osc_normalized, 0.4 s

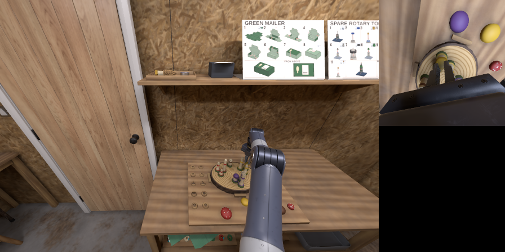R 659 -257 125, -1 0 -100, -81 -58 0, 14. Base. Camera 32 151 760, 87 -1 -49, -1 -100 0

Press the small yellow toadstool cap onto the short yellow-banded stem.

[-0.007, -0.001, -0.038, 0.000, 0.000, 0.000, 0.74, 0.000, 0.000, 0.000]
